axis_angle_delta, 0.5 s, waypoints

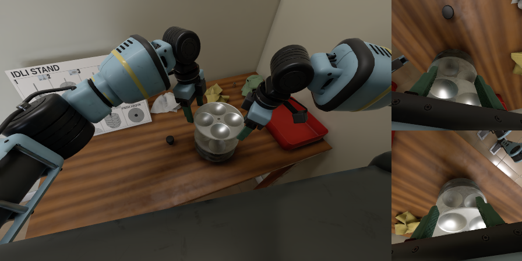R 414 -221 187, 11 15 -98, -81 59 0, 72. L 510 -84 189, -10 -14 -98, 82 -57 0, 73. Base. Camera 155 -14 565, 58 -12 -80, -20 -98 0

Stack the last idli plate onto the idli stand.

right position: 0.4 0.7 -0.1; rotation: 0.84 -0.46 0.29 1.9; gripper: 7.0
left position: -0.7 -1.0 -0.4; rotation: -0.91 0.25 -0.34 1.9; gripper: 7.0
base: 0.0 0.0 0.0
